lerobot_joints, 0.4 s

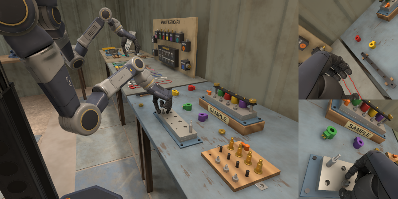R joints -19 20 -21 83 -24 -84 61, 477 -28 46, -1 0 -100, 92 -39 -1, 11, tips 15 29 124, 15 66 126, 7 43 71, -10 40 62, -22 39 56. L joints 70 46 -49 109 51 -96 -4, 438 346 251, 0 0 -100, -98 18 0, 39, tips 15 -20 124, 21 -75 125, 4 -74 125, -12 -75 122, -27 -77 109. Torso joints 636. Base. Camera 204 -688 425, 28 87 -41, 94 -33 -5
{"right_j1.pos": -18.7, "right_j2.pos": 19.8, "right_j3.pos": -21.5, "right_j4.pos": 82.8, "right_j5.pos": -24.5, "right_j6.pos": -84.2, "right_j7.pos": 61.4, "right_grip.pos": 11, "right_thumb_x.pos": 14.9, "right_thumb_y.pos": 28.7, "right_thumb_z.pos": 124.5, "right_index_x.pos": 15.0, "right_index_y.pos": 65.6, "right_index_z.pos": 125.8, "right_middle_x.pos": 6.8, "right_middle_y.pos": 42.9, "right_middle_z.pos": 70.8, "right_ring_x.pos": -9.7, "right_ring_y.pos": 40.1, "right_ring_z.pos": 61.6, "right_little_x.pos": -21.8, "right_little_y.pos": 39.4, "right_little_z.pos": 55.7, "left_j1.pos": 70.2, "left_j2.pos": 46.1, "left_j3.pos": -48.8, "left_j4.pos": 109.1, "left_j5.pos": 50.8, "left_j6.pos": -96.4, "left_j7.pos": -4.4, "left_grip.pos": 41, "left_thumb_x.pos": 14.6, "left_thumb_y.pos": -19.9, "left_thumb_z.pos": 124.4, "left_index_x.pos": 20.9, "left_index_y.pos": -74.5, "left_index_z.pos": 125.0, "left_middle_x.pos": 4.1, "left_middle_y.pos": -74.0, "left_middle_z.pos": 125.1, "left_ring_x.pos": -12.4, "left_ring_y.pos": -75.1, "left_ring_z.pos": 121.7, "left_little_x.pos": -27.3, "left_little_y.pos": -77.4, "left_little_z.pos": 109.4, "t1.pos": 636.3, "forward.pos": 0.0, "left.pos": 0.0, "turn_left.pos": 0.0}

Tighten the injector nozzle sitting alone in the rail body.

{"right_j1.pos": 8.1, "right_j2.pos": 15.5, "right_j3.pos": -34.7, "right_j4.pos": 89.4, "right_j5.pos": 9.1, "right_j6.pos": -65.7, "right_j7.pos": 0.6, "right_grip.pos": 11, "right_thumb_x.pos": 14.9, "right_thumb_y.pos": 28.8, "right_thumb_z.pos": 124.5, "right_index_x.pos": 15.2, "right_index_y.pos": 65.2, "right_index_z.pos": 126.0, "right_middle_x.pos": 5.8, "right_middle_y.pos": 43.3, "right_middle_z.pos": 73.2, "right_ring_x.pos": -9.7, "right_ring_y.pos": 40.0, "right_ring_z.pos": 64.1, "right_little_x.pos": -21.7, "right_little_y.pos": 39.2, "right_little_z.pos": 59.4, "left_j1.pos": 70.1, "left_j2.pos": 46.2, "left_j3.pos": -48.8, "left_j4.pos": 109.0, "left_j5.pos": 50.8, "left_j6.pos": -96.4, "left_j7.pos": -4.4, "left_grip.pos": 41, "left_thumb_x.pos": 15.0, "left_thumb_y.pos": -20.2, "left_thumb_z.pos": 124.3, "left_index_x.pos": 20.9, "left_index_y.pos": -74.6, "left_index_z.pos": 125.0, "left_middle_x.pos": 4.1, "left_middle_y.pos": -74.2, "left_middle_z.pos": 125.1, "left_ring_x.pos": -12.4, "left_ring_y.pos": -75.0, "left_ring_z.pos": 121.6, "left_little_x.pos": -27.2, "left_little_y.pos": -77.8, "left_little_z.pos": 109.4, "t1.pos": 636.0, "forward.pos": 0.0, "left.pos": 0.1, "turn_left.pos": 0.0}
